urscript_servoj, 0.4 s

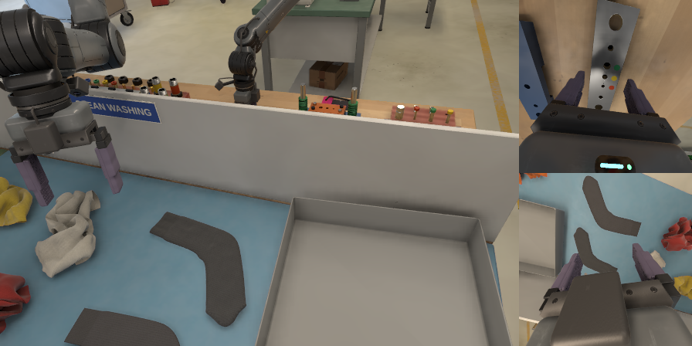R joints 25 -2 -1 92 -6 -103 7, 598 -221 386, 24 0 -97, 0 -100 0, 94. L joints -35 21 -64 90 36 -50 96, -49 85 42, 0 0 -100, -88 48 0, 72. Torso joints 785. Base. Camera 1017 15 727, -75 6 -66, 16 98 -9
servoj([0.4357, -0.0266, -0.0189, 1.6003, -0.1025, -1.7921, 0.1227]) # right
rq_move(0) # right
servoj([-0.6022, 0.3746, -1.1132, 1.5741, 0.6298, -0.8780, 1.6740]) # left
rq_move(59) # left
set_torso([0.785])
set_base([0.000, 0.000, 0.0000])

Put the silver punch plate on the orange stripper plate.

servoj([-0.5993, 0.3656, -1.1018, 1.5548, 0.6099, -0.8674, 1.6827]) # left
set_base([0.000, 0.000, -0.0004])
